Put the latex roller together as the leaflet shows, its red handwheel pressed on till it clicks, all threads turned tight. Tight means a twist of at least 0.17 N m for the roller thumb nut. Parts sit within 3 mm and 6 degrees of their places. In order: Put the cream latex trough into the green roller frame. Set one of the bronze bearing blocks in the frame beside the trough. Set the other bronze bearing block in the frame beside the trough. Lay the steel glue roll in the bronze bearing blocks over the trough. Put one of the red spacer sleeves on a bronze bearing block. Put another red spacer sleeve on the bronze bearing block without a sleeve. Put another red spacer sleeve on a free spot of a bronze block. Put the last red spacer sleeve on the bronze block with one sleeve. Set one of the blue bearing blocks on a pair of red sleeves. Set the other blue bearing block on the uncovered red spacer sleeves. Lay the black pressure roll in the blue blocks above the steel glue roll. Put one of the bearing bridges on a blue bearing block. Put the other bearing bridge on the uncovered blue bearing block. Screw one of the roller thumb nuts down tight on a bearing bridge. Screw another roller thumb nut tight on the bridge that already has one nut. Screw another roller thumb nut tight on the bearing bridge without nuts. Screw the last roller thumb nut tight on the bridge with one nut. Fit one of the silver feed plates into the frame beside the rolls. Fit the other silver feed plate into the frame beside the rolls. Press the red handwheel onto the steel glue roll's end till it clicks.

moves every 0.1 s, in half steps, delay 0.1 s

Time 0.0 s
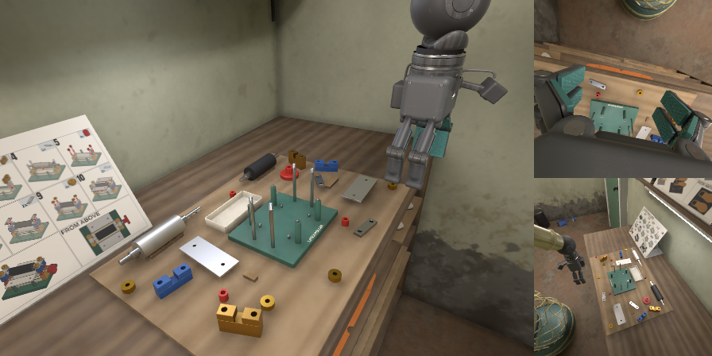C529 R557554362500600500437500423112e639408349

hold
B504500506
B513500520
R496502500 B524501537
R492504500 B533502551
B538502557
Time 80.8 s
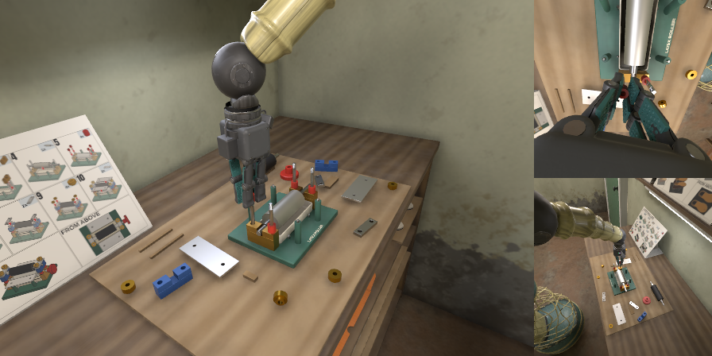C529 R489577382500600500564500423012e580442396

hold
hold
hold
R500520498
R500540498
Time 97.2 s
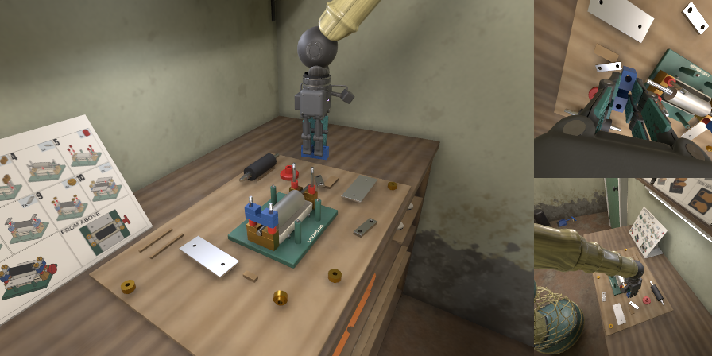C529 R526571431500600501454501411020e606427400

R465452424498518500500
R469462435498516500500
R478492457500510500500
R489518479500504500500
R496524494
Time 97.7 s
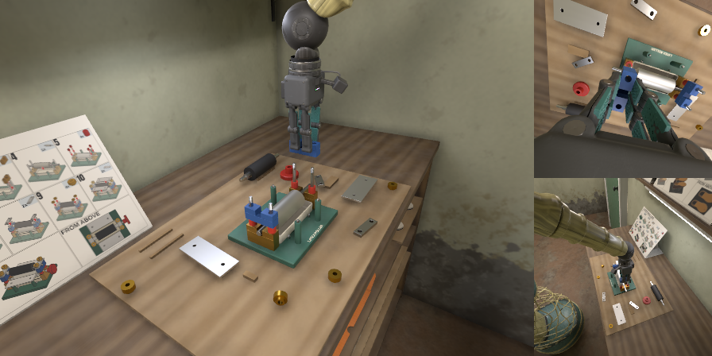C529 R518563414500600501443501418020e600422389

R500514498
R502504498
R500500498
hold
hold
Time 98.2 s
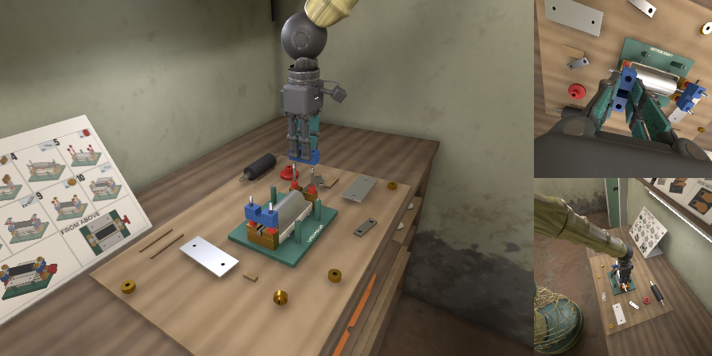C529 R518566414500600500443500418020e599422390

hold
hold
hold
hold
R500504498
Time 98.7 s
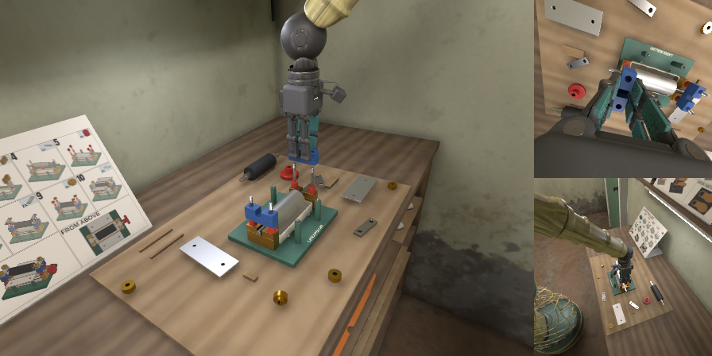C529 R518566414500600500443500418020e599422390

R500510498500502500500
R500514498
R500518500
R500528500
R500538498
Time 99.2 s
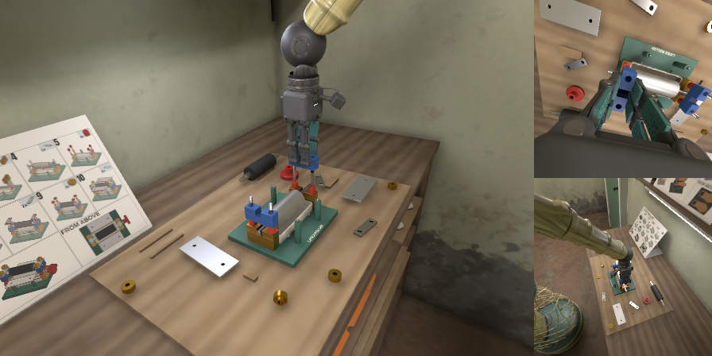C529 R518571414500600500442500419020e596425390

R500526498
R500508500500500502500
hold
hold
R500518498
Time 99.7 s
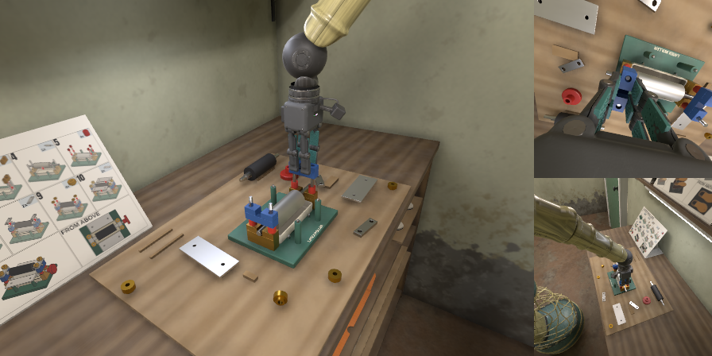C529 R518575414499600500442500419020e595426391

R500536498e483520513
R500532500
R500518500
hold
R500500498
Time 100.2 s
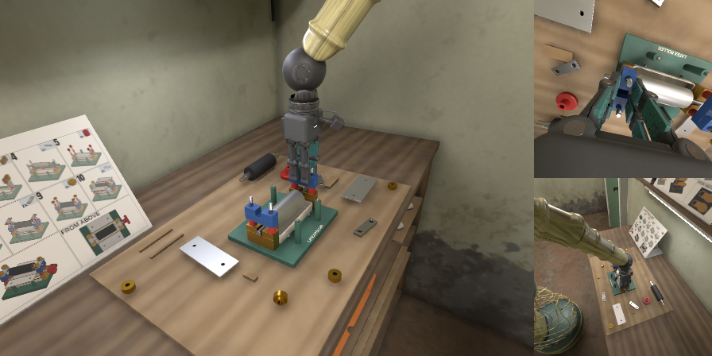C529 R518581414500600500442500419020e592430393

hold
hold
hold
R500500498500500500510
R500500498500500500507
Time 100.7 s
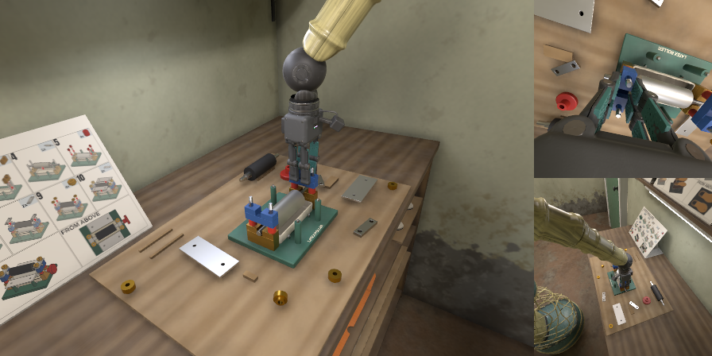C529 R518581414500600500442500419020e592430393

hold
hold
R500498500
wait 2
R500480500
R498456500500498500503
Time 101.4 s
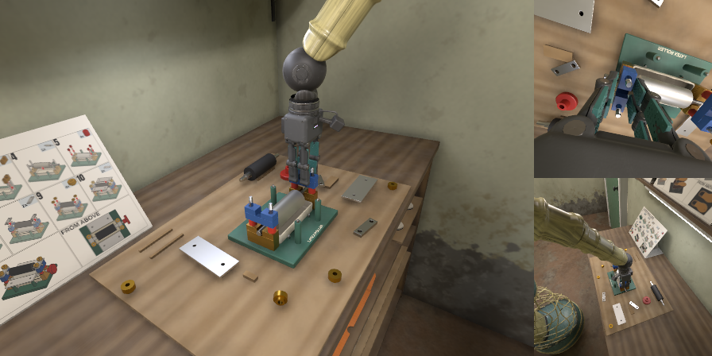C529 R518581414500600500442500419027e593429393

R496432510500490500500
R487424523500478500508
R474456551500454498500
R461496578500432498506
R454524590500424500500
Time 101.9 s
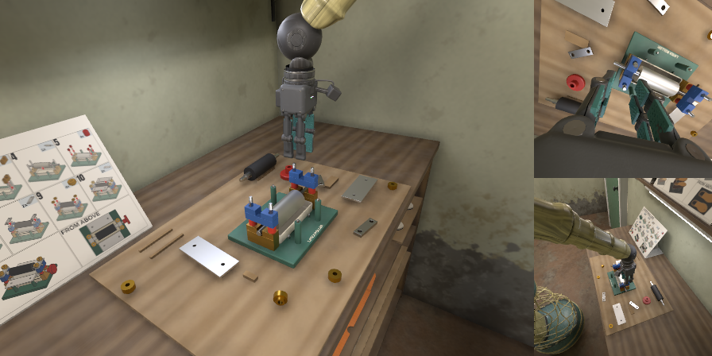C529 R514566421500600500465500406039e601430402

R454534590500422500506
R456532586502422500500e498592580
R454532586502422502506e495594572
R454534588500422502500e489592562
R456536588500424502505e482590551
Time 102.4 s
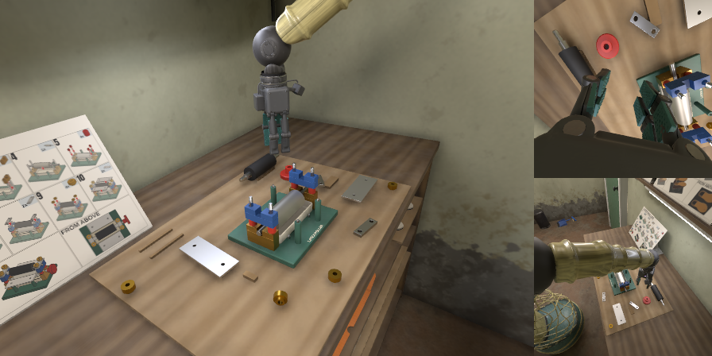C529 R501575446501600500538499407054e599455422

R456534582502426502500e478588539
R461532572502434502500e477580529
R474534547502456502500e481558517
R489534522502478502500e486536509
R496526506e492520504
